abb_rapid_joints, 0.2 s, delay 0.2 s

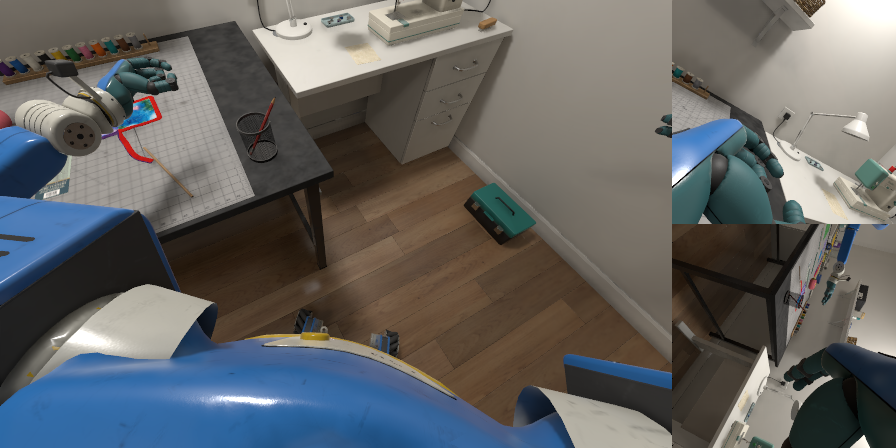R joints 11 80 7 78 136 -71 -136, 574 -486 1028, 87 17 -47, -19 98 1, 96, tips 15 -12 123, 21 106 124, 4 106 126. L joints -27 73 23 114 70 -10 91, 542 451 1014, 70 -69 -16, -70 -71 0, 17, tips 17 -25 107, 17 -69 108, 6 -44 74. Torso joints 519. Base. Camera 116 15 1293, 48 12 -87, 23 -97 0
T_ROB_R: MoveAbsJ [10.9,80.0,7.5,78.2,136.5,-71.1,-136.0], vmax, fine, tool0;
T_ROB_R: g_MoveTo 96.0;
T_ROB_R: Set_thumb [15.5,-11.9,122.7];
T_ROB_R: Set_index [21.1,105.7,124.2];
T_ROB_R: Set_middle [3.6,106.3,125.5];
T_ROB_L: MoveAbsJ [-27.1,73.1,23.4,113.6,70.4,-10.1,90.6], vmax, fine, tool0;
T_ROB_L: g_MoveTo 16.7;
T_ROB_L: Set_thumb [17.4,-24.6,106.6];
T_ROB_L: Set_index [17.0,-69.1,107.8];
T_ROB_L: Set_middle [6.2,-43.6,73.8];
Set_torso [519.2];
Set_base [0.0,0.0,0.0];

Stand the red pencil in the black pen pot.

Stop;
